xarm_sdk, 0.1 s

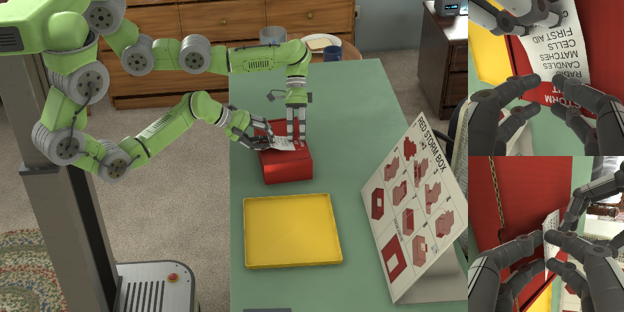R 537 28 101, 81 7 -59, 59 5 81, 0, tips 18 -8 147, 18 6 147, -18 8 146, -18 -7 147. L 622 30 100, -6 -61 -79, 10 78 -62, 11, tips 19 14 147, 18 -14 146, -18 -14 147, -18 14 146. Base. Camera 494 -1508 1172, -4 81 -59, 100 -1 -8
right.set_servo_cartesian([536.9, 27.6, 101.2, 126.0, -0.1, 95.1])
right.set_gripper_position(0)
right.move_thumb(18.3, -8.0, 146.5)
right.move_index(18.4, 6.5, 146.8)
right.move_middle(-18.4, 7.5, 146.4)
right.move_ring(-18.4, -6.9, 146.5)
left.set_servo_cartesian([621.9, 30.4, 99.7, -141.8, 0.7, 173.3])
left.set_gripper_position(75)
left.move_thumb(18.6, 13.6, 146.7)
left.move_index(18.4, -13.5, 146.3)
left.move_middle(-18.4, -13.6, 146.7)
left.move_ring(-18.4, 13.7, 146.4)
base.move(0.0, 0.0, 0.0)

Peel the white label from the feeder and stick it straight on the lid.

right.set_servo_cartesian([539.3, 28.9, 102.0, 129.6, 0.0, 95.1])
right.set_gripper_position(13)
right.move_thumb(18.3, -10.0, 146.5)
right.move_index(18.4, 8.2, 146.6)
right.move_middle(-18.4, 9.3, 146.2)
right.move_ring(-18.4, -8.9, 146.5)
left.set_servo_cartesian([621.5, 30.6, 89.0, -141.8, 0.8, 173.4])
left.set_gripper_position(73)
left.move_index(18.4, -13.4, 146.9)
left.move_middle(-18.4, -13.6, 146.9)
left.move_ring(-18.4, 14.1, 146.5)
base.move(-0.1, -0.1, 0.0)
